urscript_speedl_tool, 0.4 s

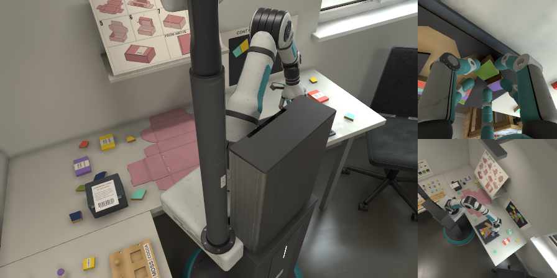R 347 849 1068, 19 97 -12, 98 -18 6, 48, tips 0 -32 146, 31 -10 146, 18 26 146, -19 26 147, -31 -10 147. Base. Camera 1688, -4 68 73, 100 6 0

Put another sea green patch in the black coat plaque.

speedl(in_tool([-0.005, 0.020, 0.004, 0.00, 0.00, 0.00]), a=5)
rq_move(178)
set_thumb([0.000, 0.000, 0.000])
set_index([0.000, 0.000, 0.000])
set_middle([0.000, 0.000, 0.000])
set_ring([0.000, 0.000, 0.000])
set_little([0.000, 0.000, 0.000])
set_base([0.000, 0.000, 0.000])
